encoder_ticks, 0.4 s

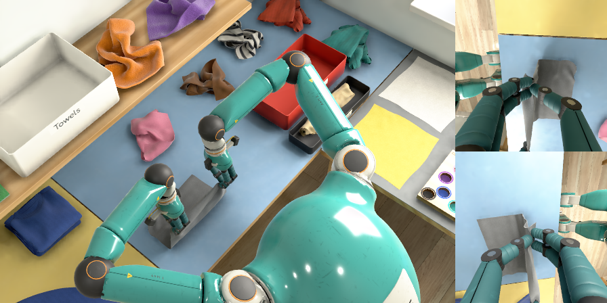R joints 127 56 -82 115 -70 85 85, 408 -61 139, -10 0 -99, -99 0 10, 0, tips 0 -7 144, 12 7 146, -12 7 146. L joints 126 70 -83 121 -71 84 78, 412 135 138, -8 -1 -100, 100 0 -8, 0, tips 0 7 143, 12 -6 145, -12 -6 145. Torso joints 357. Base. Camera -251 590 1614, 40 -41 -82, -75 -65 -4
3496,2685,1115,3354,1247,3012,3020,0,0,-7,144,12,7,146,-12,7,146,3476,2839,1104,3426,1239,3009,2935,0,0,7,143,12,-6,145,-12,-6,145,357,0,0,2048

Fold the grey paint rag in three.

3466,2680,1100,3427,1217,2974,3085,0,0,0,141,12,2,143,-12,1,143,3442,2844,1091,3502,1207,2973,2994,0,0,1,140,12,-1,143,-12,-1,143,357,0,0,2048
